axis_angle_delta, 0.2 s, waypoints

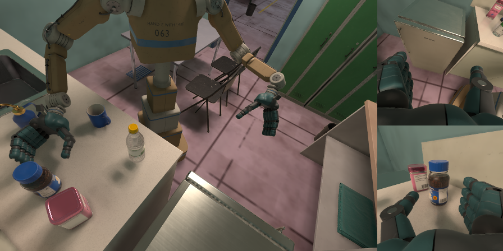R 459 -626 1024, 97 -21 -9, -22 -98 -1, 113, tips 0 -71 181, 43 68 184, 14 68 184, -14 68 184, -43 68 184. L 590 326 1028, 49 -65 -58, -69 -70 20, 156, tips 0 97 180, 43 -93 183, 14 -93 183, -14 -93 183, -43 -93 183. Camera 933 -344 1690, -51 37 -78, 40 90 16

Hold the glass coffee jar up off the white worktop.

right position: 5.4 -0.8 -0.9; rotation: 0.30 -0.95 0.04 0.1; gripper: 9.8; thumb: 0.0 1.1 0.0; index: 0.0 -0.9 0.0; middle: 0.0 -0.9 0.0; ring: 0.0 -0.9 0.0; little: 0.0 -0.9 0.0
left position: 0.0 -0.1 0.0; rotation: -0.59 -0.77 0.22 0.1
